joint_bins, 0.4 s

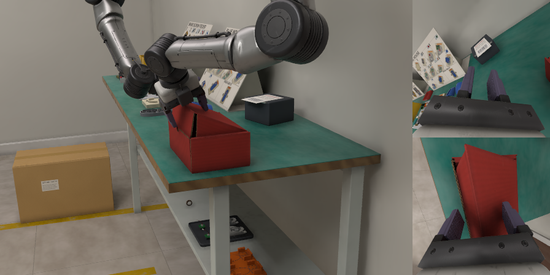R joints -6 24 -113 105 -45 -78 -150, -76 -13 123, 39 32 -86, 92 -10 38, 77. L joints -41 31 -57 91 -114 -76 -97, 32 196 141, 98 4 -19, -12 -67 -73, 28. Torso joints 621. Base. Camera -491 -1083 395, 38 88 -28, 91 -40 -3

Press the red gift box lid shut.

140 138 133 142 178 165 129 208 147 117 140 111 134 134 79 76 127 128 128 128
